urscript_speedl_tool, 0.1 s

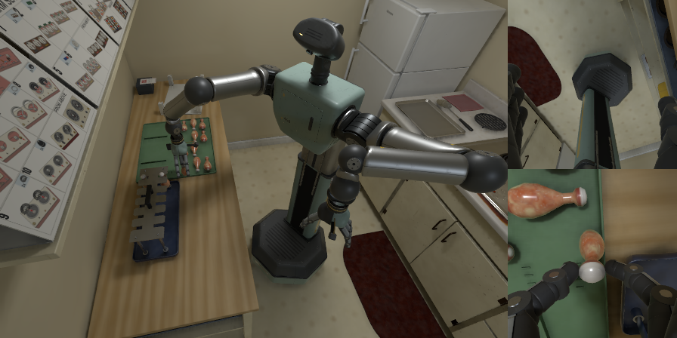R -354 1001 961, 1 100 0, 18 0 -98, 24, tips 0 -22 145, 23 98 133, 0 20 146, -23 102 129. L 247 775 436, 0 100 0, -94 0 33, 126, tips 0 76 145, 23 -74 147, 0 -74 147, -23 -74 147. Base. Camera 1106, 1 74 68, 100 -1 0

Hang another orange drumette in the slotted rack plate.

speedl(in_tool([0.000, 0.000, 0.000, 0.00, 0.00, 0.00]), a=5) # right
rq_move(216) # right
set_thumb([0.000, -0.019, 0.007]) # right
set_index([0.000, 0.010, -0.009]) # right
set_middle([0.000, 0.025, 0.010]) # right
set_ring([0.000, 0.020, -0.015]) # right
speedl(in_tool([0.000, 0.000, 0.000, 0.00, 0.00, 0.00]), a=5) # left
rq_move(0) # left
set_thumb([0.000, 0.000, 0.000]) # left
set_index([0.000, 0.000, 0.000]) # left
set_middle([0.000, 0.000, 0.000]) # left
set_ring([0.000, 0.000, 0.000]) # left
set_base([0.000, 0.000, 0.00])
